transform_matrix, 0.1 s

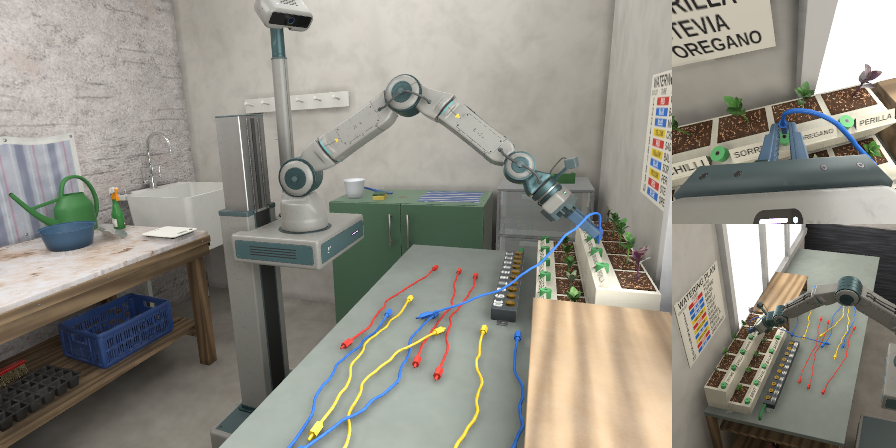R 835 -9 186, 75 -13 -65, -17 -99 0, 13. Base. Camera 718 -1151 472, -42 88 -23, 91 42 -6
matrix: 0.636 -0.170 0.752 0.835 -0.112 -0.985 -0.129 -0.009 0.763 -0.002 -0.646 0.186; gripper: 0.013
base: 0.000 0.000 0.000

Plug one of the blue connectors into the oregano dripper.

matrix: 0.637 -0.171 0.752 0.833 -0.112 -0.985 -0.129 -0.008 0.763 -0.002 -0.646 0.183; gripper: 0.000
